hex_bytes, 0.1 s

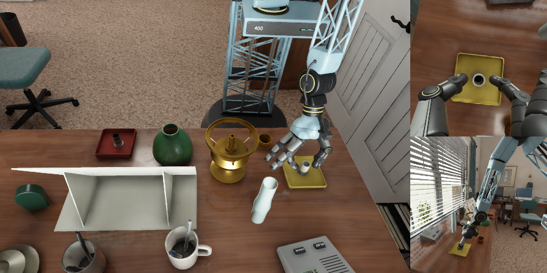R 353 705 509, 4 89 -45, -99 0 -10, 46, tips 0 -35 176, 30 124 157, 0 34 178, -30 124 157. Camera 754, 1 75 66, 100 -1 0

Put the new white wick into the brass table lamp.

800800800800800800B978008218008008008008007DC802800800800
